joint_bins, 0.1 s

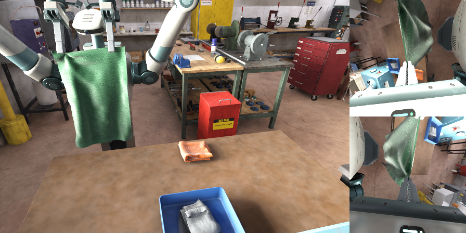R joints 152 32 -69 125 -45 101 13, 275 -115 1326, 50 1 -87, 87 1 50, 3. L joints 155 27 -74 123 134 -97 14, 279 81 1324, 50 0 -87, -87 -1 -50, 3. Torso joints 643. Base. Camera 1198 167 1499, -86 17 -49, 19 98 0

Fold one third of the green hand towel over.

128 128 128 128 128 128 128 1 128 128 128 128 128 128 128 1 128 128 128 128
